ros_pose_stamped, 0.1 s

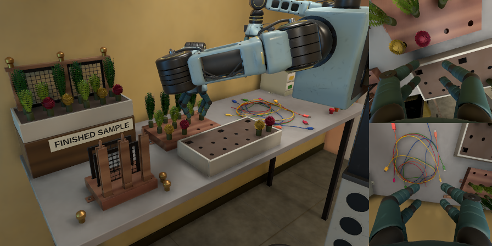R 483 -289 302, 0 0 -100, 0 100 0, 39, tips 19 -28 131, 19 27 131, -19 27 131, -19 -27 131. L 460 129 150, -1 0 -100, -46 -89 0, 41, tips 18 29 131, 19 -28 131, -19 -28 131, -19 28 131. Base. Camera -190 871 552, 63 -66 -41, -73 -69 0
right_pose: {position: {x: 0.4826, y: -0.2893, z: 0.3021}, orientation: {x: 0.000, y: -1.000, z: 0.000, w: 0.001}}
right_gripper: {position: 0.0388}
right_thumb: {thumb_x: 0.0186, thumb_y: -0.0278, thumb_z: 0.1310}
right_index: {index_x: 0.0186, index_y: 0.0272, index_z: 0.1312}
right_middle: {middle_x: -0.0186, middle_y: 0.0272, middle_z: 0.1312}
right_ring: {ring_x: -0.0186, ring_y: -0.0272, ring_z: 0.1312}
left_pose: {position: {x: 0.4603, y: 0.1291, z: 0.1497}, orientation: {x: 0.972, y: -0.236, z: -0.005, w: 0.000}}
left_gripper: {position: 0.0412}
left_thumb: {thumb_x: 0.0184, thumb_y: 0.0289, thumb_z: 0.1312}
left_index: {index_x: 0.0186, index_y: -0.0285, index_z: 0.1311}
left_middle: {middle_x: -0.0186, middle_y: -0.0285, middle_z: 0.1307}
left_ring: {ring_x: -0.0186, ring_y: 0.0281, ring_z: 0.1309}
base: {forward: 0.0000, left: 0.0000, turn_left: 0.000}

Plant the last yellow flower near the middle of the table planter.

right_pose: {position: {x: 0.4826, y: -0.2896, z: 0.3020}, orientation: {x: 0.000, y: -1.000, z: 0.000, w: 0.001}}
right_gripper: {position: 0.0393}
right_thumb: {thumb_x: 0.0186, thumb_y: -0.0281, thumb_z: 0.1312}
right_index: {index_x: 0.0186, index_y: 0.0276, index_z: 0.1312}
right_middle: {middle_x: -0.0186, middle_y: 0.0276, middle_z: 0.1312}
right_ring: {ring_x: -0.0186, ring_y: -0.0276, ring_z: 0.1313}
left_pose: {position: {x: 0.5113, y: 0.1740, z: 0.1401}, orientation: {x: 0.991, y: -0.133, z: -0.001, w: -0.002}}
left_gripper: {position: 0.0418}
left_thumb: {thumb_x: 0.0184, thumb_y: 0.0293, thumb_z: 0.1311}
left_index: {index_x: 0.0186, index_y: -0.0291, index_z: 0.1309}
left_middle: {middle_x: -0.0186, middle_y: -0.0281, middle_z: 0.1307}
left_ring: {ring_x: -0.0186, ring_y: 0.0282, ring_z: 0.1308}
base: {forward: 0.0000, left: 0.0001, turn_left: 0.000}
